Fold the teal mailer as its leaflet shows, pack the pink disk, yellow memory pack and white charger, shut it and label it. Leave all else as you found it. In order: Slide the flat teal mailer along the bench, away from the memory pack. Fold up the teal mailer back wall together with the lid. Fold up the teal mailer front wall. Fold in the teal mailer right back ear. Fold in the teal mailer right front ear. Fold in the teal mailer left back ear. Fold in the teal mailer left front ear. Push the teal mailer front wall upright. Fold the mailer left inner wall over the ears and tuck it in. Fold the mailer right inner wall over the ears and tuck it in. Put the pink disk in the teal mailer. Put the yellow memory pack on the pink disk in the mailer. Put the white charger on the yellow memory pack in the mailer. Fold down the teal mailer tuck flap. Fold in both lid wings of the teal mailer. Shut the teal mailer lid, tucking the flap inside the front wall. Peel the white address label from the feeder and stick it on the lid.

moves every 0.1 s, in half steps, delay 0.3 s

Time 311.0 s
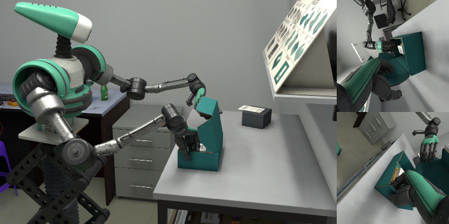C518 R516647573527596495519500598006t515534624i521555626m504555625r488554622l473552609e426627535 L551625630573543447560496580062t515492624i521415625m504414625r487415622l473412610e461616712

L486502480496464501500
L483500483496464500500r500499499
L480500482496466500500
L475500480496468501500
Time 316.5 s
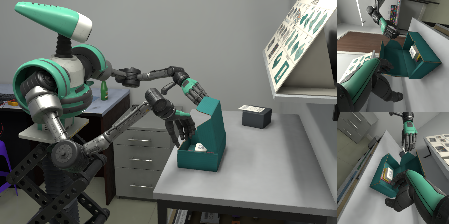C518 R508624560528596503547484587050t515512624i521580625m504576625r487577622l472579610e416626526 L539615640565572474507528596078t515499624i521407625m504407625r487407622l473407608e454606731

R594462487529536497500 L555486481480480547500
R595466497526534496500 L554488479480480547500
R581480515518526497500 L545492472483482539500
R564496533510516498500 L535500463488486529500
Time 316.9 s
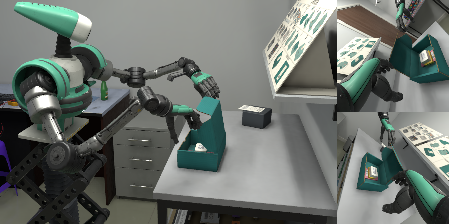C518 R518614552531594516569466564077t515500624i521593625m504593625r487593622l473593608e422625528 L547611638540586470481540590078t515499624i521407625m504407625r487407622l473407608e463604720

R549510549506508498500 L520514451493492516500
R542518557 L508522445498496505500
R524514538 L502516463
R508504514
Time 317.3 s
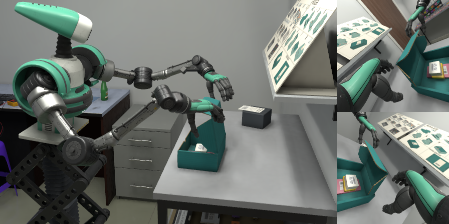C518 R534611557535591522578458547077t515501624i521593625m504593625r487593622l473593608e431623535 L555610631520591463460542581078t515499624i521407625m504407625r487407622l473407608e470603708

L497498499
hold
R498500501
hold
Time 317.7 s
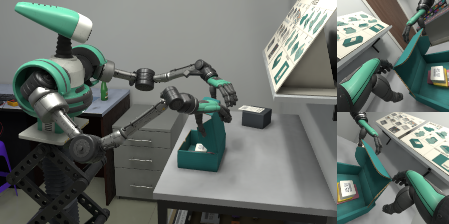C518 R539614563536591522578458547077t515501624i521593625m504593625r487593622l473593608e433623537 L556613624519591463458542581078t515499624i521407625m504407625r487407622l473407608e471603705

R498502507 L495502493
R495502521500496500500 L485502484498504501500e501498502
R494502535500492500500 L478504476498506501500
R495504536500490500500 L478502476500506500500
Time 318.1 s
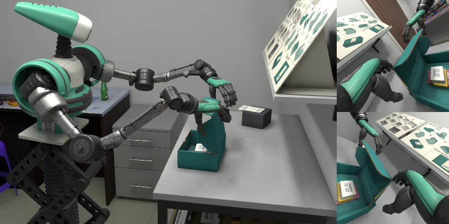C518 R538614563536591522577458547077t515501624i521593625m504593625r487593622l473593608e432623537 L556613624520591463458542581078t515499624i521407625m504407625r487407622l473407608e471603706

R497504536500490500500 L479504474500510500500
R497504536500490500500 L479502474500512500500
R497502536500490500500 L479502474500512500500
R499504537500492500500 L481504473500510500500
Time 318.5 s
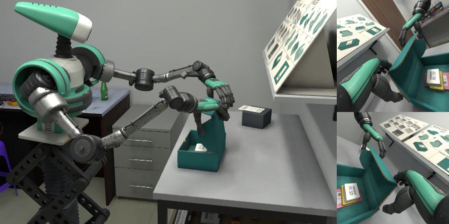C518 R537614570535591524575458551077t515500624i521593625m504593625r487593622l473593608e433624539 L551614619518591462462542582078t515500624i521407625m504407625r487407622l473407608e471604705

R500504528500494500500 L487504477t501499501
R501500514 L493500488500502500500
L497498497t501498501
hold
